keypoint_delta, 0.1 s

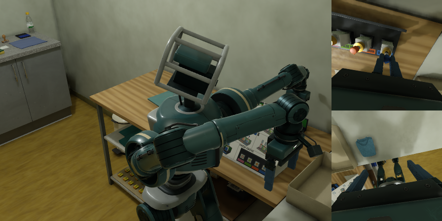R 288 628 713, 0 100 0, -72 0 -69, 110. L 648 926 1558, 0 100 1, 68 1 -74, 17. Base. Camera 1073, -2 50 87, 100 4 0

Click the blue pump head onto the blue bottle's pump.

R500500500 L500509500489499513512500488 B500500500
